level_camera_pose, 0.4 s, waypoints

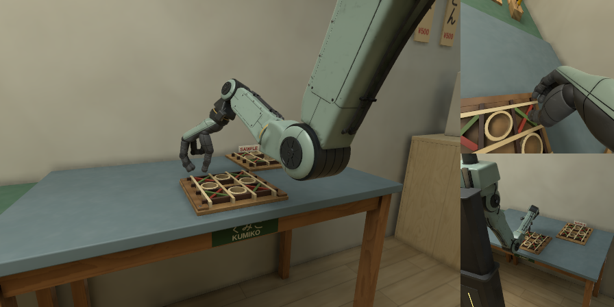R -107 209 728, 0 100 0, -95 0 32, 30, tips 19 32 149, 30 81 150, 8 80 150, -13 49 80. Base. Camera 278, 0 22 98, 100 0 0
R473552432500600500405500532030t500500500i500500500m500500500r500500500 B500500500

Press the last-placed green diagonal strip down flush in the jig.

R474533428500600500405500532062t500482500i500517500m500518500
